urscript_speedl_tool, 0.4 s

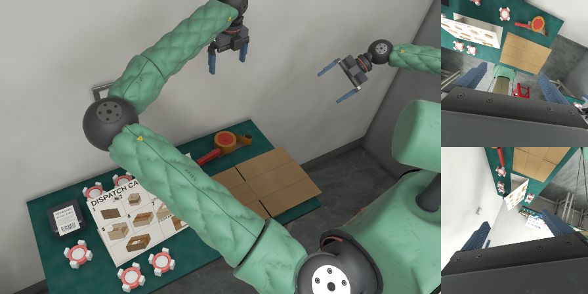R 451 860 1059, -76 59 -26, 60 50 -62, 110. L 58 712 973, 0 100 0, 81 0 59, 110. Base. Camera 1375, 4 75 65, 100 -5 0

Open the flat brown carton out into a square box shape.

speedl(in_tool([0.032, -0.116, 0.093, 0.67, -0.65, 1.80]), a=5) # right
rq_move(0) # right
speedl(in_tool([0.000, 0.000, 0.000, 0.00, 0.00, 0.00]), a=5) # left
rq_move(0) # left
set_base([0.000, 0.000, 0.000])
